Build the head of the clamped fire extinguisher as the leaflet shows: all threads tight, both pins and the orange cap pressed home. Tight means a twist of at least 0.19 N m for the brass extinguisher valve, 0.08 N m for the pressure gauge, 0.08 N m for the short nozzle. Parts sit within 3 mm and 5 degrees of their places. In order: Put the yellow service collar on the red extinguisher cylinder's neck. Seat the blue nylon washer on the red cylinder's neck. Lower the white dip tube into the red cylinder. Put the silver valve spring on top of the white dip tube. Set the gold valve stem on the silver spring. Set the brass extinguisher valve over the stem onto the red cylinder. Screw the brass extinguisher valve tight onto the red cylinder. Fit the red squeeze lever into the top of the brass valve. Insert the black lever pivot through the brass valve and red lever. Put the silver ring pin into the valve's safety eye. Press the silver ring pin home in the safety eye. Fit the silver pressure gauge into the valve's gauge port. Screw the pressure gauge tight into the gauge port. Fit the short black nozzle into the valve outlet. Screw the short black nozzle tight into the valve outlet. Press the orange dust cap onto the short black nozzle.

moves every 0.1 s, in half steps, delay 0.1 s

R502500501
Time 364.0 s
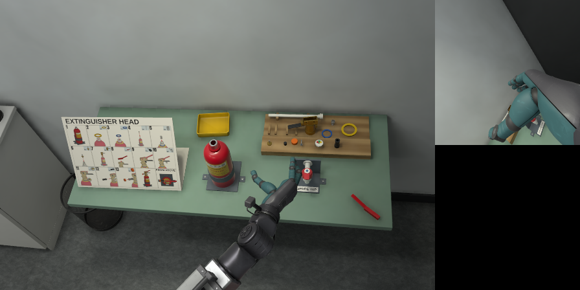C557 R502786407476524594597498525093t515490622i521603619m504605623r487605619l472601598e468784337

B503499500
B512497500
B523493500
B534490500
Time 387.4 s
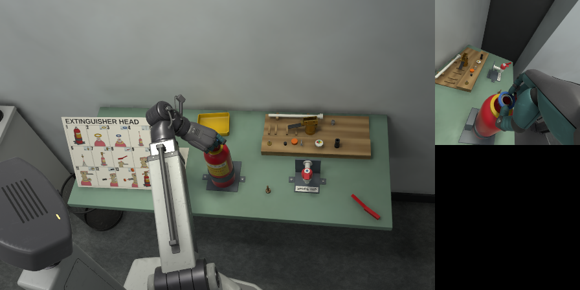C557 R451828460513597519591496459012t517524604i517570605m506533573r492528567l484531559e422786434

R502526501
R502516501
hold
hold
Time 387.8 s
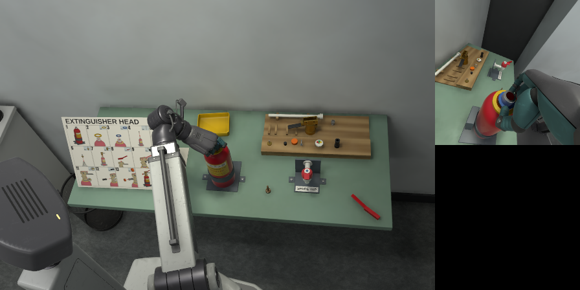C557 R451833460513597519591496459012t517524604i517571605m506533573r492528567l484531559e422790434

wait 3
R504502501
hold
R503500503
hold
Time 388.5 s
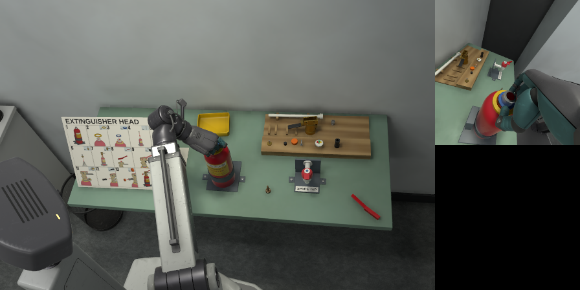C557 R451833460513597519591496459012t517524604i517570605m506533573r492528567l484531559e422790434

hold
Rt500503499i501495498
R502502501t500501500i500498500r500500499l500501500
Rt500499500i500501500r500500499l501500500
Rr500500501l500499500
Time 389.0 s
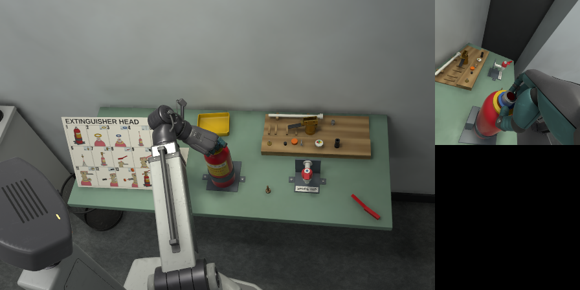C557 R451833460513597519591496459013t517524605i517571606m506533573r492528567l483531559e422790434

Rt500499500i500502500r500500501l500499500
Rt500498500r500500499
Rt499496501i499504500m500501506r500500503l500500503
Ri499504500m500502509r499502506l499501508
Rm500503509r499501505
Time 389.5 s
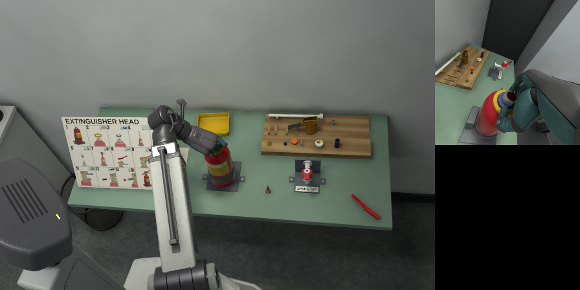C557 R451833460513597519591496459017t517522605i517573605m506533575r492528568l483530559e422790434

R503490500m500502507r500501503
R504474501r500501503l500501502
R504460501m500501504l500501502
R503454503m500501502r500501503l500501502
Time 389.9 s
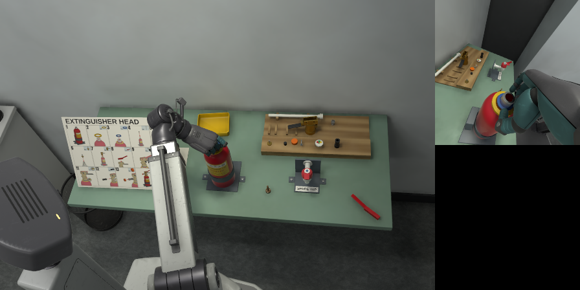C557 R451830460513597518591496459021t516520605i516576605m506535585r492530575l482531566e422788434

R502464501l500501504
hold
hold
hold
